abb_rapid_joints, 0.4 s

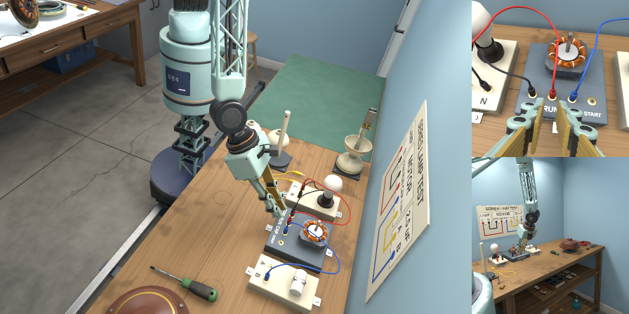R joints -37 54 108 90 27 -138, 602 633 88, -5 54 -84, 100 0 -6, 20. Torso joints 227. Base. Camera 1270 712 840, -71 -25 -66, -40 91 10
MoveAbsJ [-37.4,53.7,107.8,90.4,27.4,-137.5], vmax, fine, tool0;
g_MoveTo 20.0;
Set_torso [227.1];
Set_base [0.0,0.0,0.0];

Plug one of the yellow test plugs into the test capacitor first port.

MoveAbsJ [-42.1,48.8,109.1,65.2,14.0,-113.7], vmax, fine, tool0;
g_MoveTo 20.5;
